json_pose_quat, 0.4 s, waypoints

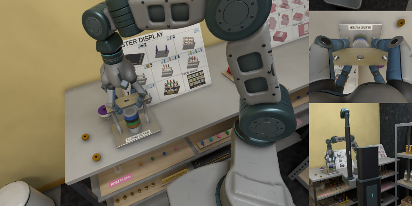R 411 257 164, 0 0 -100, 57 82 0, 74, tips 0 -47 157, 47 0 157, 0 46 157, -47 0 157. Base. Camera -35 208 553, 72 -7 -69, -20 -97 -11
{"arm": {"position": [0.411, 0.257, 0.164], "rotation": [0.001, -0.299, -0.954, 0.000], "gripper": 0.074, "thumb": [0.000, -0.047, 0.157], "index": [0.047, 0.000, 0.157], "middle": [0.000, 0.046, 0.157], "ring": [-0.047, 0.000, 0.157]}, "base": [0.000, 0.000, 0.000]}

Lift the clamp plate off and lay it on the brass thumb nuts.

{"arm": {"position": [0.411, 0.258, 0.191], "gripper": 0.059, "thumb": [0.000, -0.039, 0.155], "index": [0.032, 0.000, 0.154], "middle": [0.000, 0.033, 0.153], "ring": [-0.033, 0.000, 0.154]}}
